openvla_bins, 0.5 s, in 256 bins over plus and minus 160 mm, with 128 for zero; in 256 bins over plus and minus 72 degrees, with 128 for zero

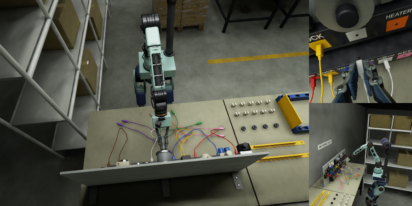R 49 231 996, 9 94 32, -100 10 -2, 13. Base. Camera 1164, -3 -53 -85

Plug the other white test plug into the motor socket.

126 158 107 128 128 128 0 128 128 128
